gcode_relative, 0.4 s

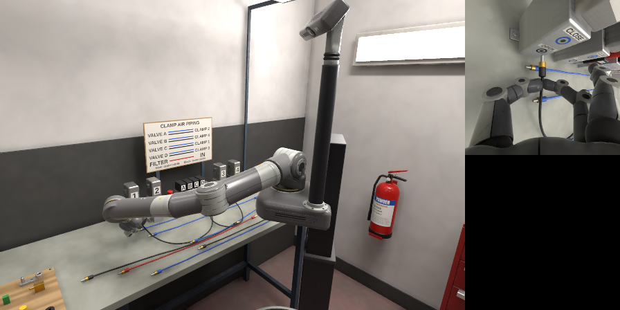R 707 145 53, 16 -73 -67, -45 -65 61, 0, tips 0 -12 159, 30 95 177, 0 9 163, -30 94 177. Base. Camera -36 1106 720, 29 -92 -27, -95 -30 2

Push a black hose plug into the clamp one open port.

G91 G1 X12.5 Y-7.2 Z-0.5 A0.2 B0.4 C0.0 S0.4
